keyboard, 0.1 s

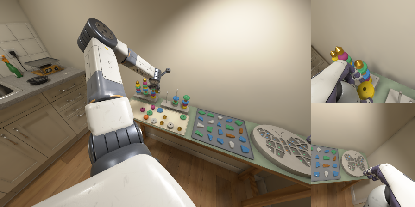R 365 184 138, 0 100 0, 89 0 46, 96, tips 15 -12 123, 21 106 124, 4 106 125, -13 107 122, -28 104 102. L 14 444 695, 28 95 16, 48 0 -88, 22, tips 15 -21 124, 15 -71 125, 6 -45 63, -10 -42 56, -22 -42 51. Base. Head 63 40. Camera 608, 0 64 77, 100 0 0

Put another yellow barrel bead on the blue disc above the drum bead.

L> d20 r11 s4 e1 x15
